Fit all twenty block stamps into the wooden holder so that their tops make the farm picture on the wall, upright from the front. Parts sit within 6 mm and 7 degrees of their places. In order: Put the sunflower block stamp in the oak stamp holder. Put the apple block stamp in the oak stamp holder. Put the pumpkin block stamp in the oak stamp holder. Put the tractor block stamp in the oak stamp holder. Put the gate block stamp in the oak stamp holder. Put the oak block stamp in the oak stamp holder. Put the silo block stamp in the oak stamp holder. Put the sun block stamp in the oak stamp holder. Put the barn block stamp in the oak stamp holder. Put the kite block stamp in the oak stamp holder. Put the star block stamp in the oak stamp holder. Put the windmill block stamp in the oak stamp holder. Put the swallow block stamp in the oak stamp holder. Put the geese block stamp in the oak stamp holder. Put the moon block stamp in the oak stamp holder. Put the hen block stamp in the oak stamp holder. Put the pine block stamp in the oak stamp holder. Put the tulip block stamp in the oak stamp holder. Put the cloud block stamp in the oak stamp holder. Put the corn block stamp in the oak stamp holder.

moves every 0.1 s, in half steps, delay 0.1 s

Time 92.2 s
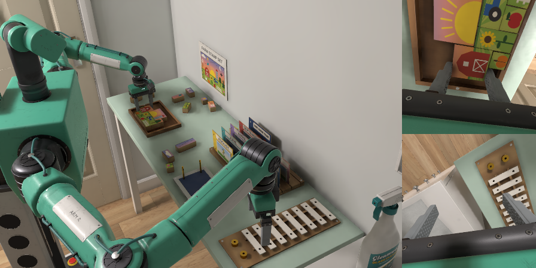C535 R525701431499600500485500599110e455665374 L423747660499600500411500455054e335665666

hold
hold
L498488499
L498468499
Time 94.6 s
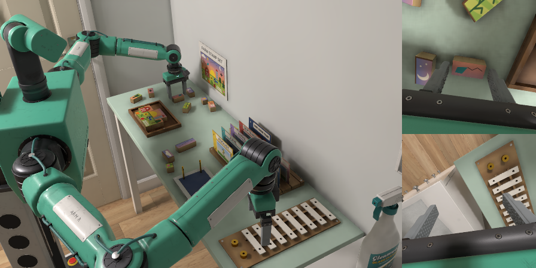C535 R526701431499600500485500599110e455665374 L460747686500600500411500454065e371669673

hold
hold
L498492499
L498464499500500500490
L497434497500504500500
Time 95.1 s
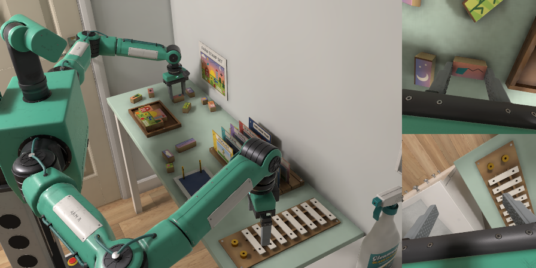C535 R526701431499600500485500599110e455665374 L460747686500600500411500453054e371669673

L483436486500526500500
L469456472500552500500
L455472460500576500500
L446482452500592500500
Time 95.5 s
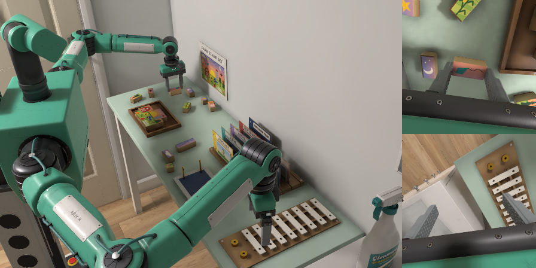C535 R526701431499600500485500599110e455665374 L457736683500600500404500472054e365668673

L443490447500598500500
L441496446500600503500
L441498446500600503500
L444500448500598500500
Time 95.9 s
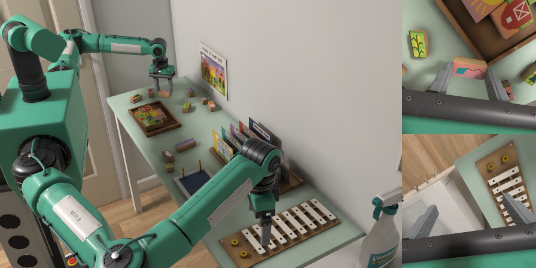C535 R525701431499600500485500599110e455665374 L445734672500600501409500542054e353665671

L452508457500582500500
L464516468499562502500
L481512482499534502500
hold
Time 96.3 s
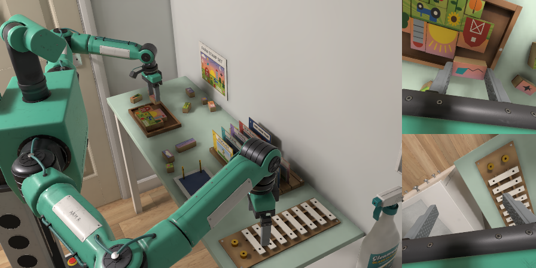C535 R525701431499600500485500599110e455665374 L435736663500600500451500587054e344663669

hold
hold
L497508500
L499518502
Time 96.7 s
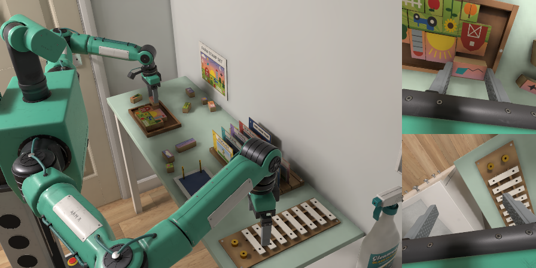C535 R526701431499600500485500599110e455665374 L434736662500600500455500589054e343663669

L500524500
L498524499
L497522497
L497520495
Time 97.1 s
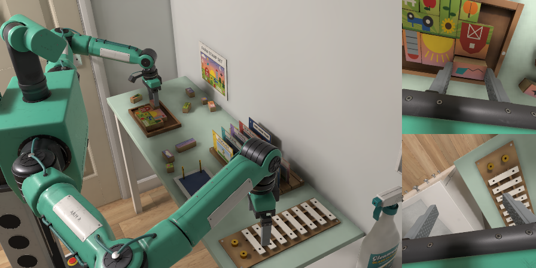C535 R526701431499600500485500599110e455665374 L434741662500600500455500589054e344663669

L498514496
L498506499
hold
hold
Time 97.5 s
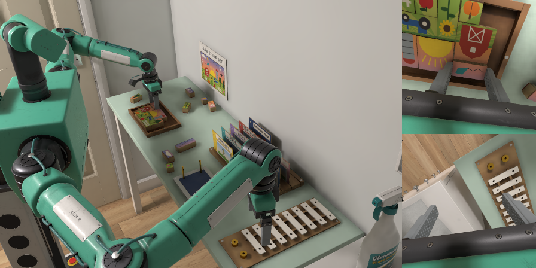C535 R526701431499600500485500599110e455665374 L434745662500600500455500589054e345663669

L498498499
hold
L498498499500500500510
L498498499500500500504
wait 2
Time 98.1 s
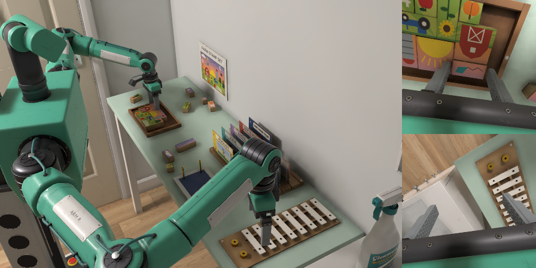C535 R526701431499600500485500599110e455665374 L434745662500600500455500589058e345663669

L498496499
L498484499
L501472498
L520466504501502498500
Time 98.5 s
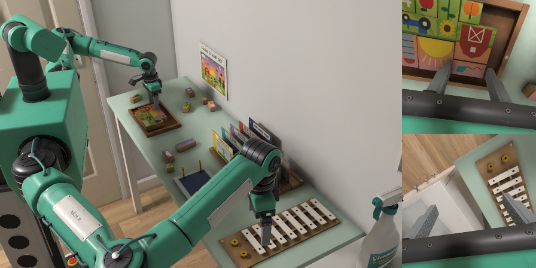C535 R526701431499600500485500599110e455665374 L434744662500600500455500589058e345663669

L545468512503504497500
L576482519502506494500
L597492524502508494479
L607498525504510493500
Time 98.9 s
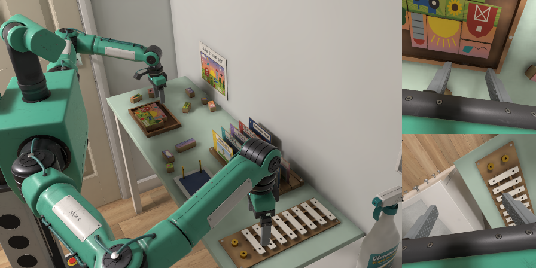C535 R525701431499600500485500599110e455665374 L444738664502600501457500590058e352665671

L607498525504510493500
L604498525504508493500
L604498525504508493500e592518499
L606498526505508491500e596510494
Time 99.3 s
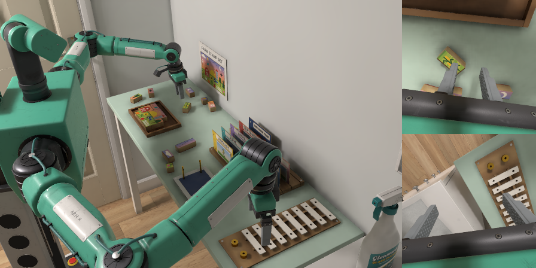C535 R526701431499600500485500599110e455665374 L468738670507600502463500593037e371670673

L603500526505508491500e590512489
L581512521504508493500
L554522514
L526514506503502497500
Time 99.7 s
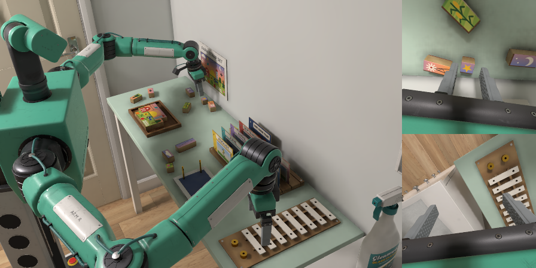C535 R526701431499600500485500599110e455665374 L489739675512599504469500595037e390673671

L506504502
hold
hold
L497524500
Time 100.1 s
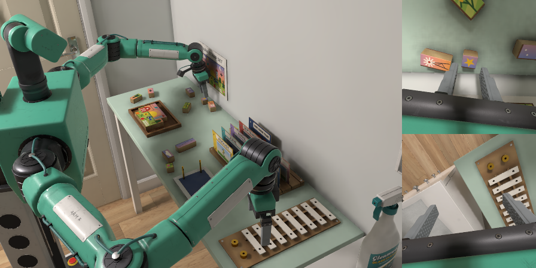C535 R525701431499600500485500599110e455665373 L493741676513599505470500595037e393674670

L497544500
L497534500498500499500
L498512499498500499482
hold
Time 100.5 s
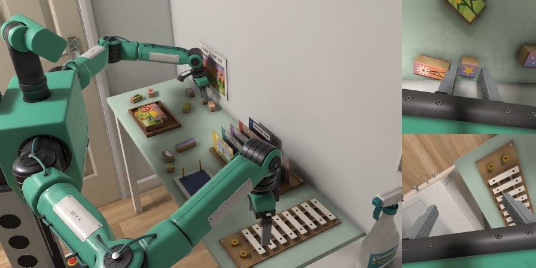C535 R526701431499600500485500599110e455665374 L493748677513599504470500595037e393676670

hold
hold
L498492499
L498462499
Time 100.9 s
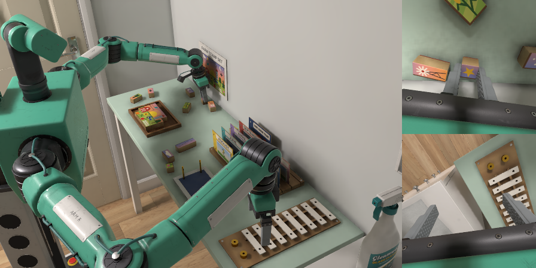C535 R526701431499600500485500599110e455665374 L493748677513599504470500595026e393676670

L494434498500500500490
L472432493500498500500
L449450486500494500500
L420470477500492500500
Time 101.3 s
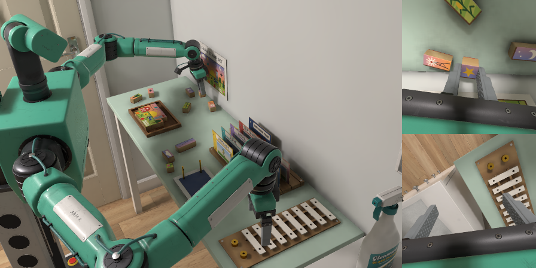C535 R526701431499600500485500599110e455665374 L489737676514599504469500595026e390673671

L395488470500490500500
L385496466500490500500
L385496466499490502500
L385498466499490502500
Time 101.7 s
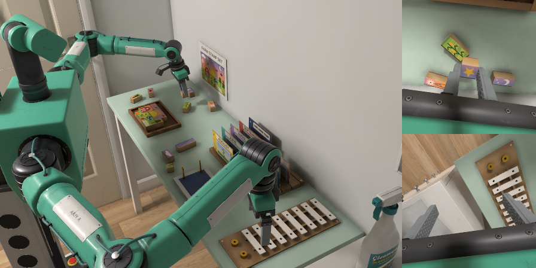C535 R525701431499600500485500599110e455665374 L467734669514599506462500593026e370669673

L388502466499490502500
L407510471499490502500e422484487
L436516480e448494490
L466514490
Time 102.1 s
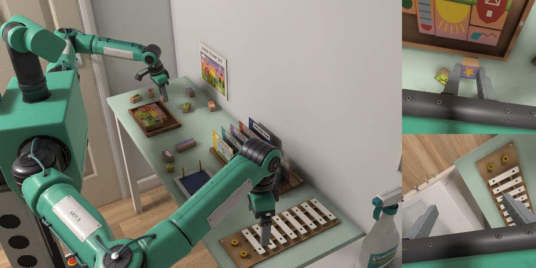C535 R525701430499600500485500599110e455665374 L445736663513599507455500590026e349664670

L490504497500498500500
hold
L498498499
hold
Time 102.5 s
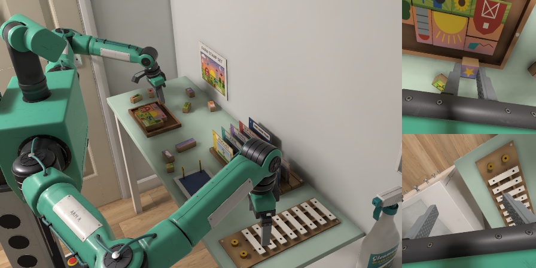C535 R526701431499600500485500599110e455665374 L443737662512599507455500589026e345663669

hold
hold
L497498500
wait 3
L498508499
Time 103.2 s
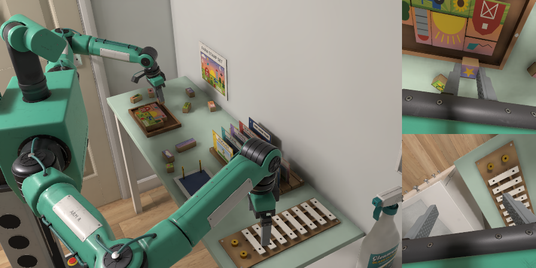C535 R525701431499600500485500599110e455665374 L443737663512599507455500589026e345663669

L498518499
L498524499
L497522500
L496516499
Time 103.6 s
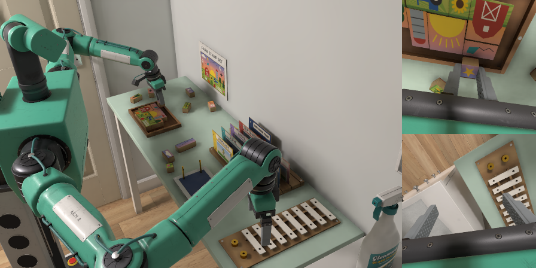C535 R526701431499600500485500599110e455665374 L443741662512599506455500589026e346663669

L493510496
L494512495
L497516497
L498516499
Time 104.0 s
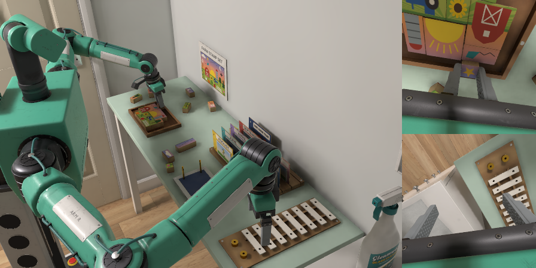C535 R525701431499600500485500599110e455665374 L442745662512599507455500589026e346663670

L498512499
L498506499
hold
hold
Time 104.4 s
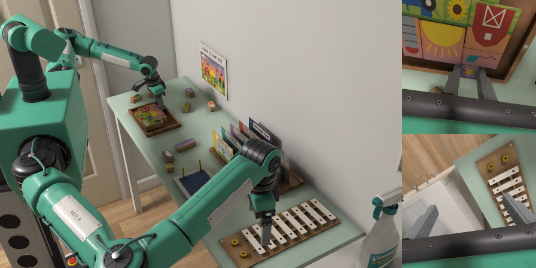C535 R525701431499600500485500599110e455665374 L442747662513599507455500589026e347663670

L497500500500500500510
L497500500500500500504
hold
hold
L498484499
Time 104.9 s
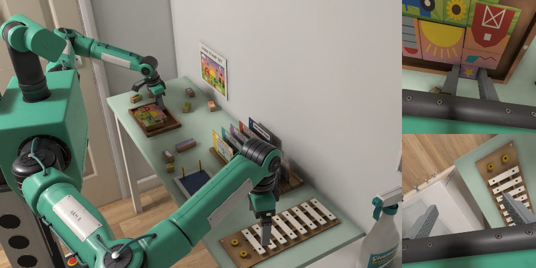C535 R526701431499600500485500599110e455665374 L442747662512599506455500589030e347663670

L498464499
L516454500500502500500
L545458499501506498500
L579472499500512497500
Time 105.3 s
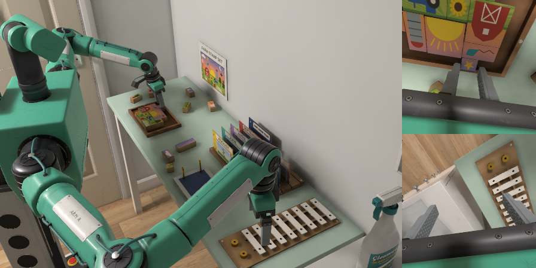C535 R525701431499600500485500599110e455665374 L443741662512599506455500589030e346663670

L611488501501516496500
L629496501501518496535
L633498499502518494500
L633498499502518494500e622520498
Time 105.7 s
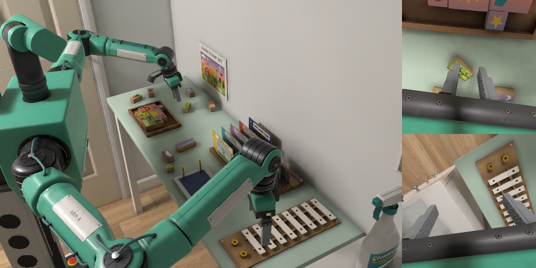C535 R526701431499600500485500599110e455665374 L465738663515599505465501594030e366668673

L633496500502518494500
L619502501502516494500
L588520501503512497500
L553522502503508497500
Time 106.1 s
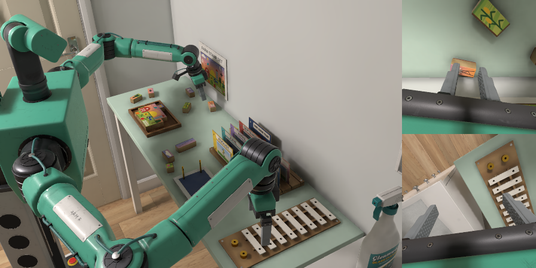C535 R526701431499600500485500599110e455665374 L494738663519598504478501597043e391673671

L520510501
L502500501
hold
hold
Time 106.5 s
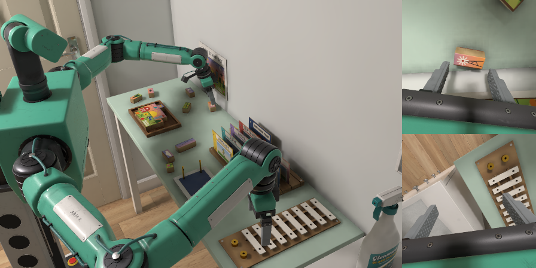C535 R525701431499600500485500599110e455665373 L501741663520598504481500598065e397674669

hold
hold
hold
L498522499
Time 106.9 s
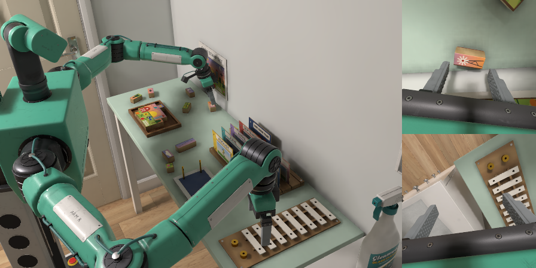C535 R526701431499600500485500599110e455665373 L501742663521598504481500598065e397674669

L498542499
L498534499
L498514499500500500482
hold
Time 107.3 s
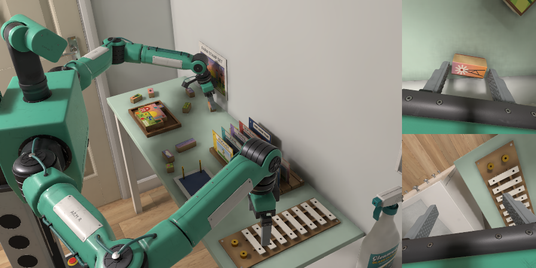C535 R526701431499600500485500599110e455665374 L501748663520598504481500598065e398676668

hold
hold
L498492499
L498462499
L493432499500496500490
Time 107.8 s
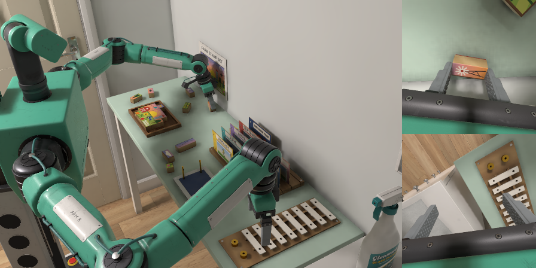C535 R526701431499600500485500599110e455665374 L501748663520598504481500598054e398677668

L470430501500480500500
L441446505500458500500
L403470510498432499500
L375488513498414499500
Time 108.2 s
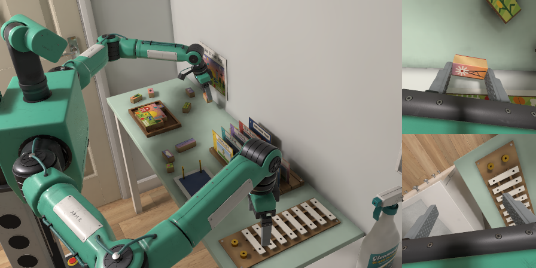C535 R526701431499600500485500599110e455665374 L495735663520598507466500594054e391673670

L361498514499406502500
L361500514499402502500
L362500512499400502500
L361500514499400502500
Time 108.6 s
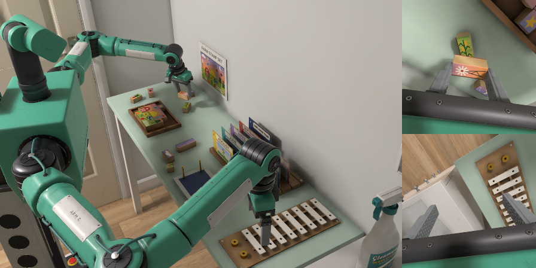C535 R525701431499600500485500599110e455665374 L466734666511598518414500551054e369669673

L358498514499402502500
L362500512500404500500e406482484
L389510511500422500500e426488482
L421518507499444502500e451492487
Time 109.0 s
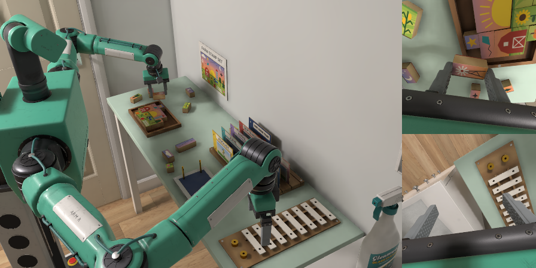C535 R525701431499600500485500599110e455665374 L437734669496598521402501480054e348664670

L458514504499470502500
hold
L498498499
L498498499500500500500
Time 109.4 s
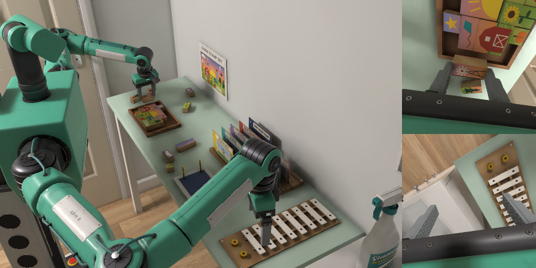C535 R526701431499600500485500599110e455665374 L426737670491598519411500455054e341662668

L498500499
L498508499
L498518499500502500500
L498522499
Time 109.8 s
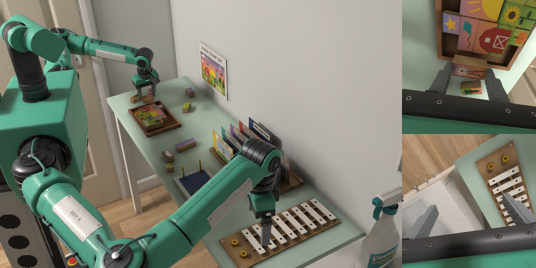C535 R525701431499600500485500599110e455665374 L426738670491598519411500455054e341662668

L498522499
L500516497
L501510496
L500512497
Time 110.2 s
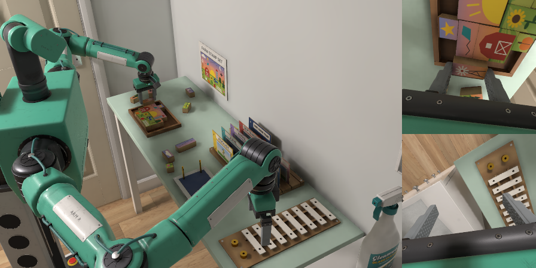C535 R526701431499600500485500599110e455665374 L426743670490598518411500455054e342662668

L498518499
L498516499
L498512499
L498506499
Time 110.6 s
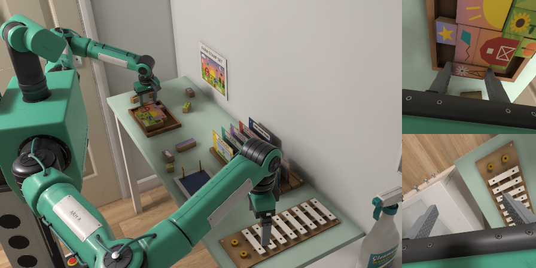C535 R526701431499600500485500599110e455665374 L426746670490598519411500455054e343663669

hold
hold
L498498499501500498510
L498498499501500498504
hold
